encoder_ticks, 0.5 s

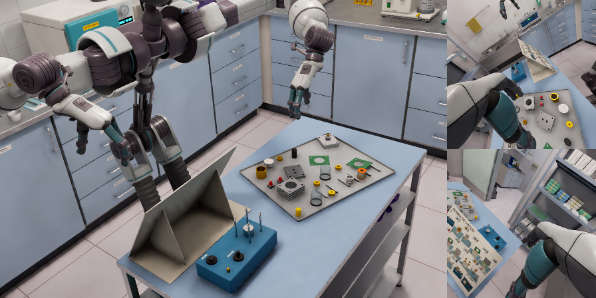R joints 105 106 -63 125 104 -71 1, 447 -499 465, -1 1 -100, 94 35 0, 119, tips 21 -14 152, 30 130 154, 6 130 155. L joints 142 77 -130 122 119 -52 -47, 522 288 277, 0 0 -100, -22 98 0, 101, tips 22 3 153, 34 -116 155, 9 -119 154. Torso joints 510. Base. Camera 1390 -997 1075, -60 60 -53, 74 67 -8
3243,3255,1326,3469,3235,1238,2060,119,21,-14,152,30,130,154,6,130,155,3662,2925,573,3436,3398,1461,1518,101,22,3,153,34,-116,155,9,-119,154,510,0,0,2048

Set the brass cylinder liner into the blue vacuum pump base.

3246,3256,1330,3467,3239,1236,2059,119,21,-14,152,30,130,154,6,130,155,3554,2841,544,3477,3370,1568,1426,62,22,-18,153,34,-96,155,9,-98,154,507,0,0,2048
